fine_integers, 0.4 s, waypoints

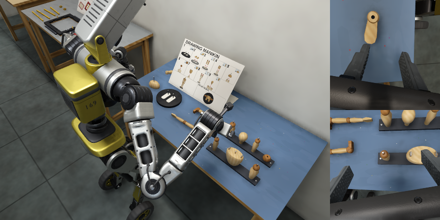R 310 -417 223, 55 14 -82, 26 -97 0, 110. L 274 232 76, -6 -24 -97, -97 23 0, 48. Base. Camera -257 -738 979, 45 53 -72, 75 -66 -1
31016,-41730,22302,-29029,-3814,-9128,11000,27376,23193,7585,18217,-23050,2227,4818,0,0,0

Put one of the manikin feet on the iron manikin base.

31037,-41744,22275,-29028,-3811,-9122,11000,29516,18575,7899,18724,-22675,2273,4818,-4,0,1
